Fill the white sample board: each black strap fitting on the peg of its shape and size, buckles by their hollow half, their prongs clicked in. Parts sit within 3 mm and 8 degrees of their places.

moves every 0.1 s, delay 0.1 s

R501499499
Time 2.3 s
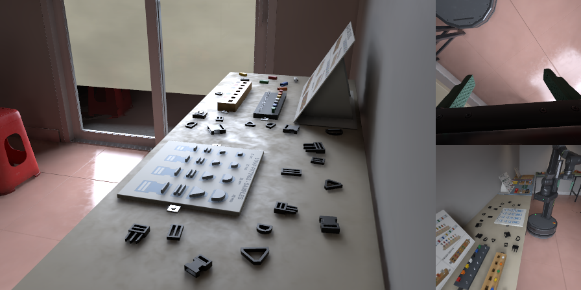C524 R352557426500600500434500575110e350462341

B501501499
B502505496
R500500500 B504511492
B507517488
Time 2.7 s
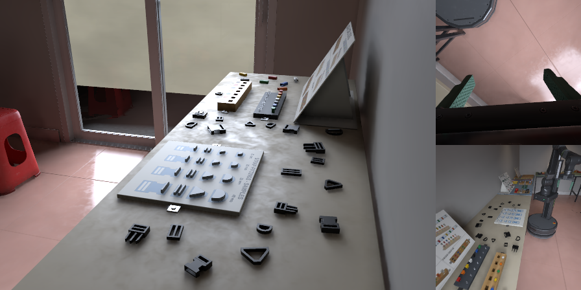C524 R353556427500600500435500576110e350462342

B509522484
B511526480
B513531477
B516535473
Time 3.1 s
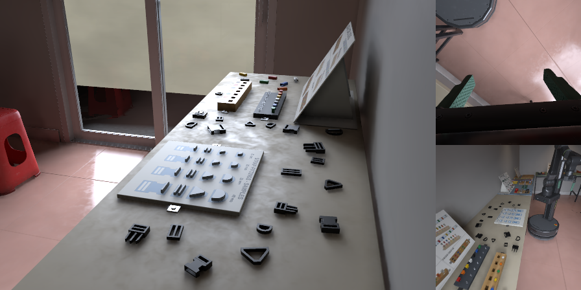C524 R355557436500600500438500578110e348462351

B518540470
B520544467
B521548464
B523551461
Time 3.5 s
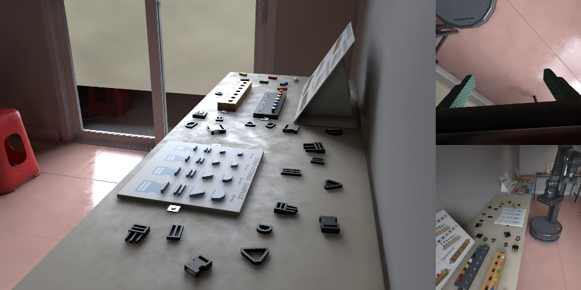C524 R362557452500600500445500584110e347462368

B525554458
B526557456
B527560455
B528562453
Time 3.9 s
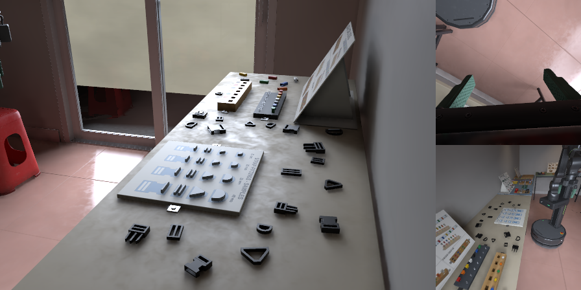C524 R375557477500600500458500591110e349462393

B529563452
B530564451
B530566450
B530566450
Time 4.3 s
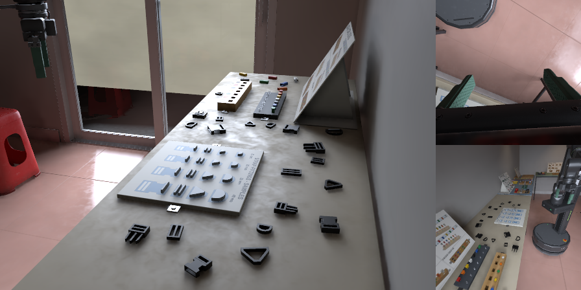C524 R393557500500600500472500596110e354462420

B531566450
B531565450
B530565450
B529563452
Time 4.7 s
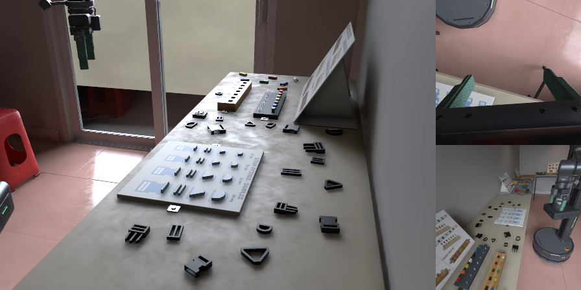C524 R411557519500600500485500599110e363462449

B528562453
B527560455
B526557456
B525554458
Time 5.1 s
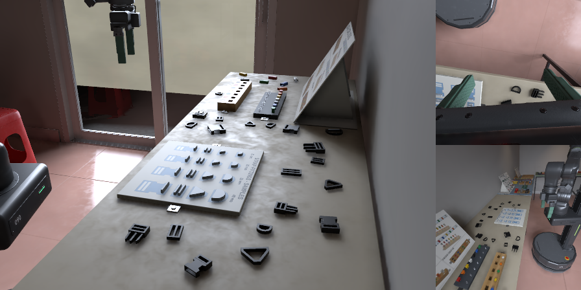C524 R437557538500600500502500600110e376462473

B523551461
B521548464
B520545467
B518540470
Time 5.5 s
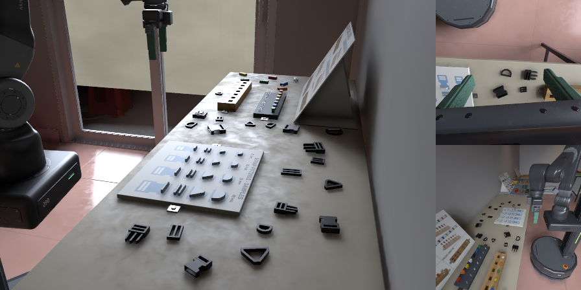C524 R455557547500600500512500599110e390462492

B516536473
R499499498 B513531476
B511526480
B509521484
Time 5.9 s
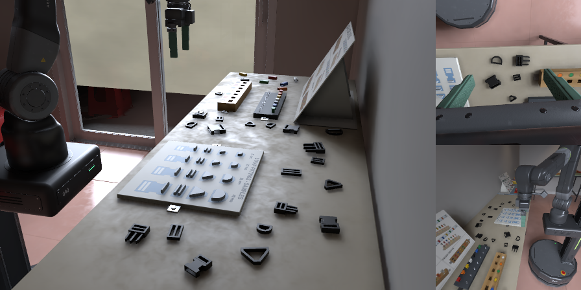C524 R470557554500600500520500598110e401462504

B507517487
B505512491
B503506496
hold
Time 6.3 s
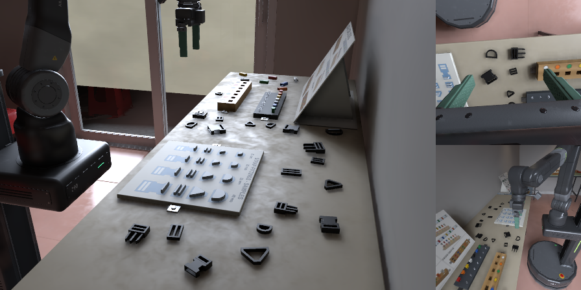C524 R478557557500600500525500597110e406462510

hold
hold
hold
hold
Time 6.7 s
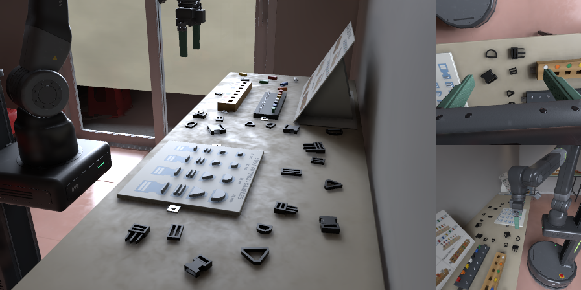C524 R478557556500600500525500597110e407462510

hold
R502504496500498500460
R506510491500496500460
R512520485500493500460
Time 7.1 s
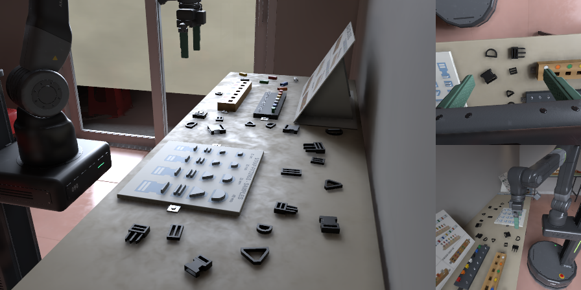C524 R479558556500600500523500597110e407462511

R517529479500489500500
R521537474500486500500
R524541470500484499470
R525543469500484499500
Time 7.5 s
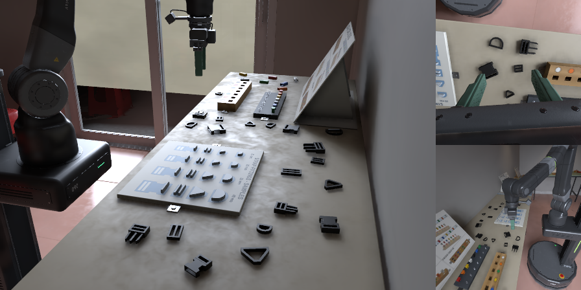C524 R487572546499600500505500600064e415464513

R524542469500484500500
R522542472500485500500
R519542477500487499500
R513538484500491499500
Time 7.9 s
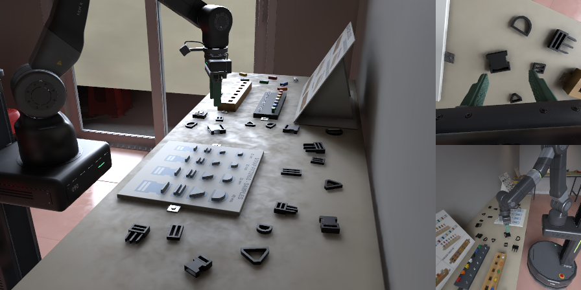C524 R498591534499600500481500598064e430470515

R507532490500495499500
R503522495500497499500
R500513498
R499505499
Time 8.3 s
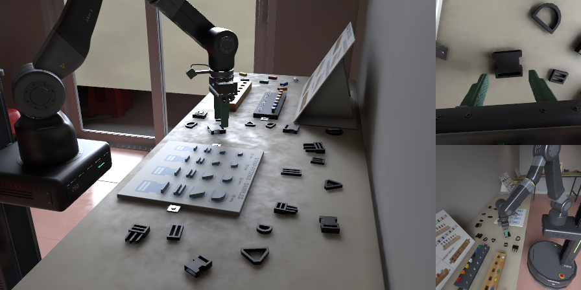C524 R501604530500600500474500596064e440476518

hold
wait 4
R499498499
hold
hold
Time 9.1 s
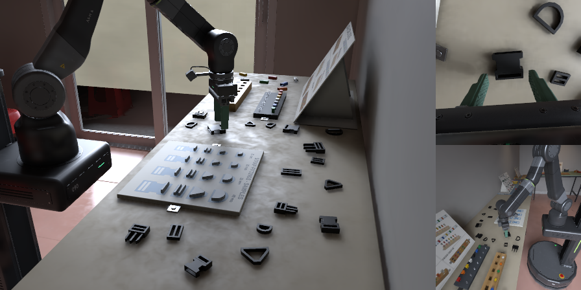C524 R501605530500600500473500596064e441477518

hold
R498505500
R498509500
R499510500
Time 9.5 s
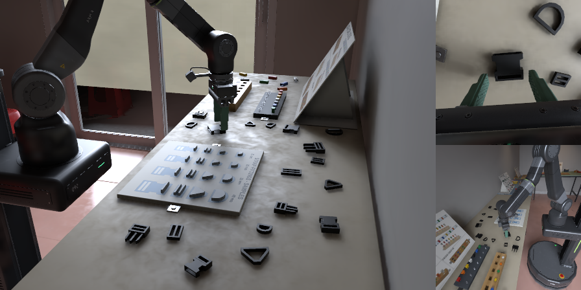C524 R501606530500600500473500596064e441477519

R499508500500500500473
R499505499
hold
R499500499
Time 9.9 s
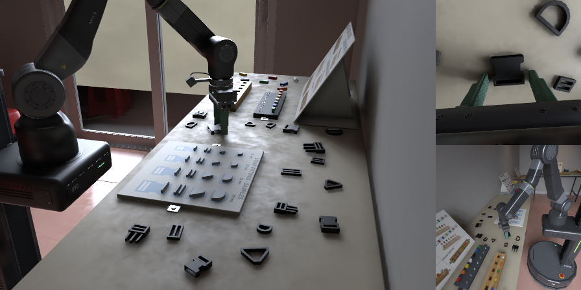C524 R501610530500600500473500596062e444479520

hold
hold
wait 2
R499492500
R499484499
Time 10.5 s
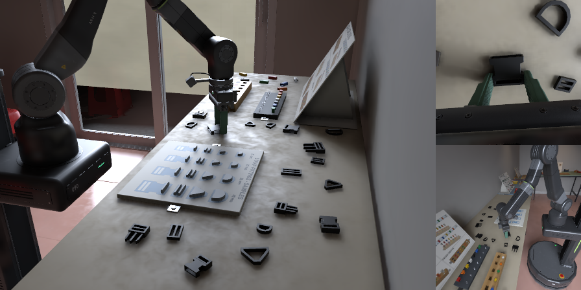C524 R501610530500600500473500596048e444479520

R497479493500501500500
R494478485
R489480472500502500500
R485483460500504500500
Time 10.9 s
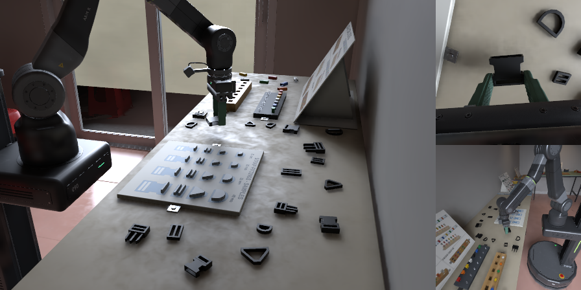C524 R499601526500600500475500597048e438474516

R482489450500506500500
R480494444499507500500
R479497442499507500500
R478499442499508500500
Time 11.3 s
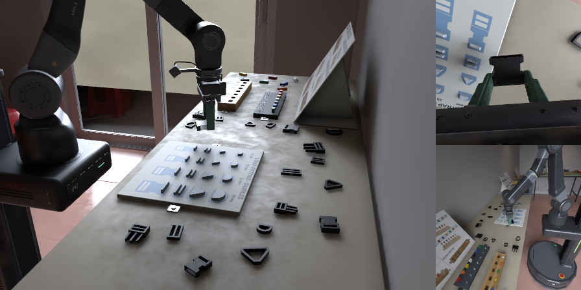C524 R492597503500600500484500599048e431469505

R478500442499510500500
R478499441500510500500
R479499441500511500500
R479500441499512500500
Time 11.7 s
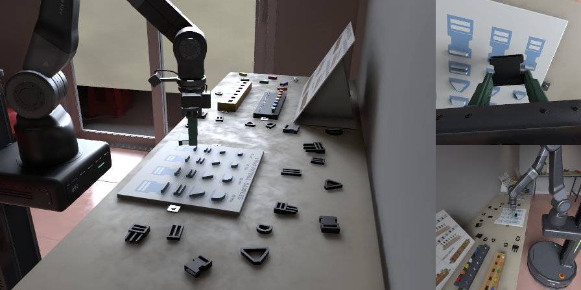C524 R483596478500600501498499600048e427466494

R479501442499512501500
R479502443499512501500
R481506447499511500500
R484509455499510500500
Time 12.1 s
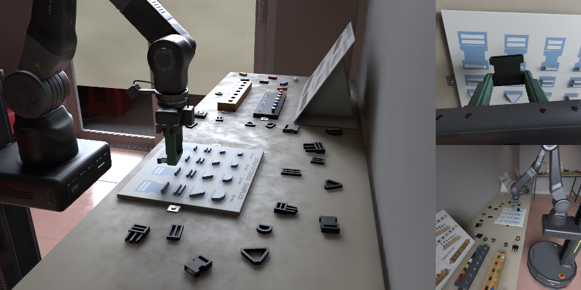C524 R475597455500600501514499599048e425465483

R489511468499507500500
R493511481499504500500
R497509491
R499506498499501500500
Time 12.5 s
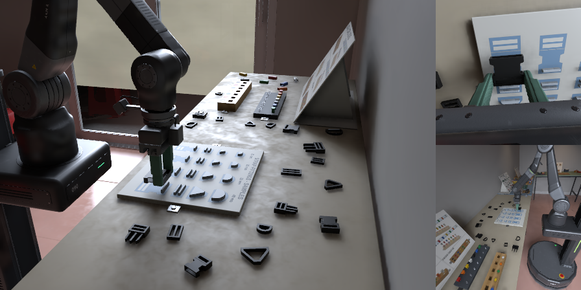C524 R469602440500600501525499597048e428468475

R500503500
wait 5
R499500501
hold
R500500501
hold
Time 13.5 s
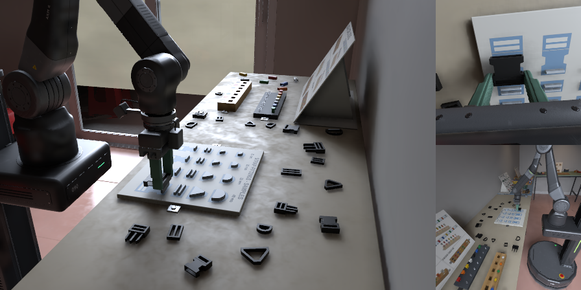C524 R470603440500600500526500597048e429468474

hold
hold
R499501501
R499503501
R500504501
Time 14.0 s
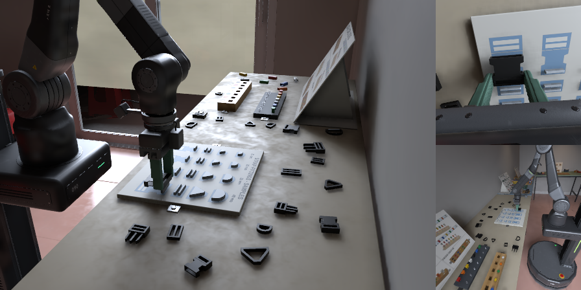C524 R470604440500600500526500597048e430469474

R500505500
R499505500
R499504500
R499503500
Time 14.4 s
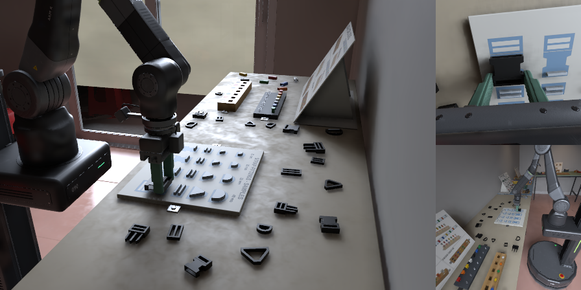C524 R470606440500600500526500597048e432470473

R500502501500500500512
hold
R499500500
R499500500
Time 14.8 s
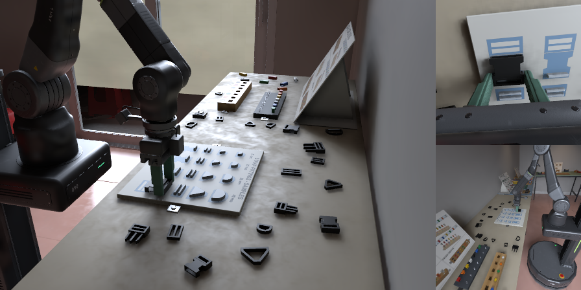C524 R470607440500600500526500597049e433470473

hold
hold
R500491500
R500484500500501500485
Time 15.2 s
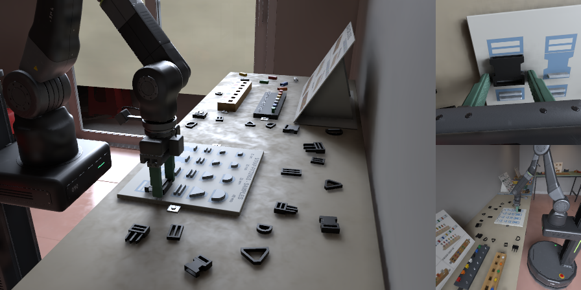C524 R470607440500600500526500597060e433470473

R504481497500505500500
R510482493500510500500
R520485486500520500500
R531489480500529500500
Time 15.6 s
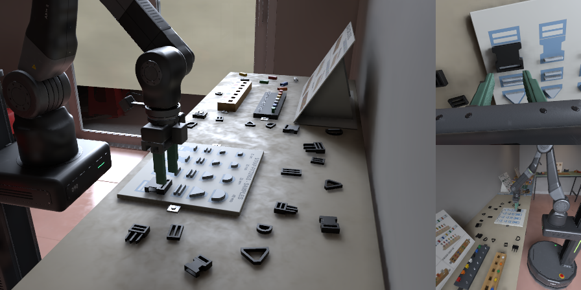C524 R472600439500600500534500594045e428468474

R539493474500536500500
R544496471500541500500
R545499470500542500500
R545500470500542500500
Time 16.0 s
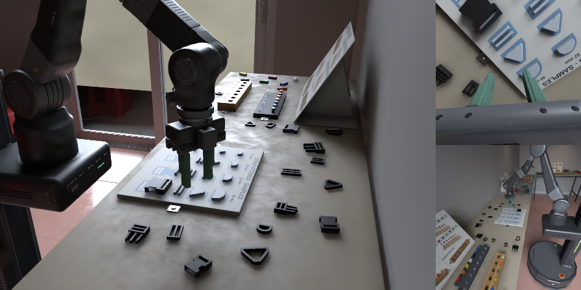C524 R491596426500600500582500558045e437473469

R545501470499543499500
R545503471499542499500
R540508474500537499500
R534512477500532499500
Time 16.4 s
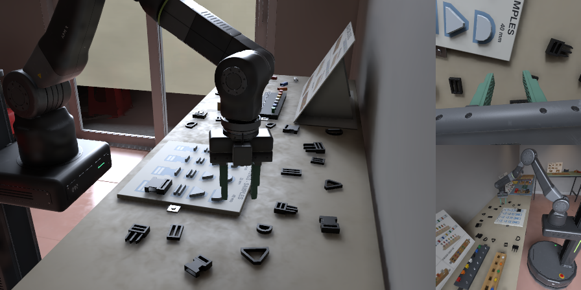C524 R512598413500600500600500498045e450484461

R524513484499523500500
R514512491499513500500
R506509496500506499500
R501506499
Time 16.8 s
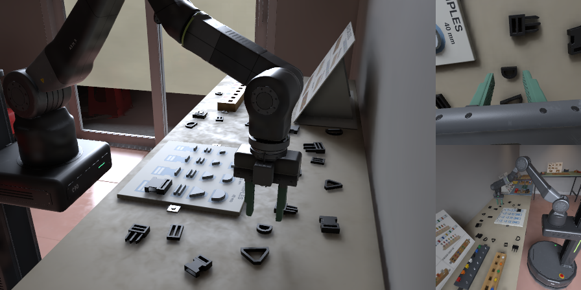C524 R521603407499600500595501468045e460495456

R499503501
hold
hold
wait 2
R499505501
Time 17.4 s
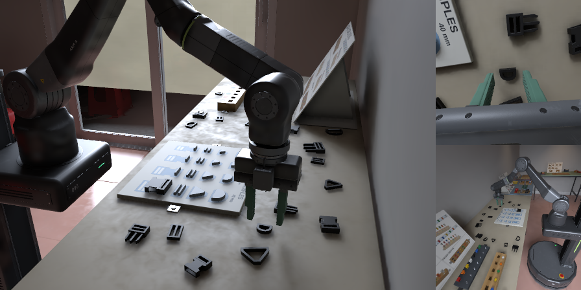C524 R521605407500600500595500468045e460496455

R499510502
R499510502
R499508501500500500473
R499505501
